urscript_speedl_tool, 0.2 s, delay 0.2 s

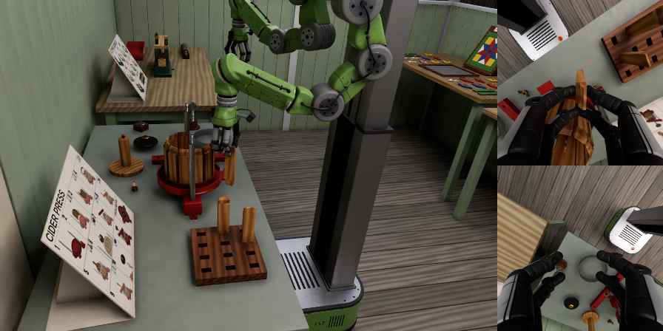R -28 434 1785, 0 100 0, 69 0 -72, 50, tips 18 -33 147, 18 33 147, -18 33 146, -18 -32 146. L -42 542 1080, 0 100 -1, -37 -1 -93, 8, tips 19 12 146, 18 -12 146, -18 -5 145, -18 5 145. Base. Camera 765, 3 48 88, 100 -6 0

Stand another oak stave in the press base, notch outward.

speedl(in_tool([0.000, 0.000, 0.000, 0.00, 0.00, 0.00]), a=5) # right
rq_move(154) # right
set_thumb([0.000, 0.000, 0.000]) # right
set_index([0.000, 0.000, 0.000]) # right
set_middle([0.000, 0.000, 0.000]) # right
set_ring([0.000, 0.000, 0.000]) # right
speedl(in_tool([-0.195, -0.178, -0.005, -0.01, 0.01, 0.94]), a=5) # left
rq_move(255) # left
set_thumb([0.000, 0.000, 0.000]) # left
set_index([0.000, 0.000, 0.000]) # left
set_middle([0.000, 0.000, 0.000]) # left
set_ring([0.000, 0.000, 0.000]) # left
set_base([0.000, 0.000, 0.00])
